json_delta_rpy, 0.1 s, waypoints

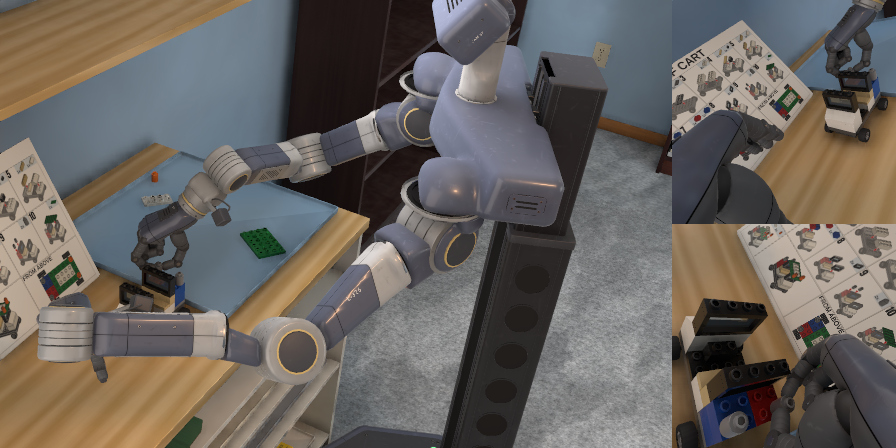R 553 16 85, 6 2 -100, 93 36 6, 4, tips 18 33 106, 18 59 108, 6 44 63, -10 42 56, -22 42 51. L 583 337 170, -11 -34 -94, -50 83 -24, 96, tips 15 12 123, 21 -106 124, 4 -106 125, -13 -107 122, -28 -104 102. Base. Camera 258 1388 1098, -1 -85 -53, -99 -5 11

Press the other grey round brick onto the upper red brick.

{"right": {"position": {"x": -0.2, "y": 0.1, "z": -0.2}, "grip": 0.00, "thumb": {"thumb_x": 0.6, "thumb_y": 3.6, "thumb_z": -2.6}, "index": {"index_x": 1.2, "index_y": -7.0, "index_z": -3.2}, "middle": {"middle_x": 0.0, "middle_y": 0.0, "middle_z": -0.1}, "ring": {"ring_x": -0.2, "ring_y": 0.2, "ring_z": -0.1}, "little": {"little_x": 0.5, "little_y": 0.0, "little_z": -0.2}}, "left": {"position": {"x": 0.1, "y": 0.2, "z": -0.1}, "rotation": {"roll": 0.5, "pitch": 0.0, "yaw": 0.3}}}
